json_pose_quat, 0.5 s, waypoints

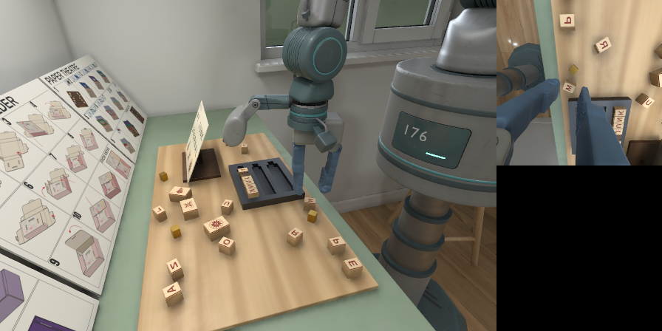R 454 -74 72, 1 0 -100, 80 -60 0, 34. Base. Camera 768 242 381, -44 -74 -51, -84 53 -4
{"arm": {"position": [0.454, -0.074, 0.072], "rotation": [0.000, 0.894, 0.448, 0.003], "gripper": 0.034}, "base": [0.000, 0.000, 0.000]}

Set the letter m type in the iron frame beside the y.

{"arm": {"position": [0.454, -0.069, 0.064], "rotation": [-0.003, 0.927, 0.375, 0.003]}}
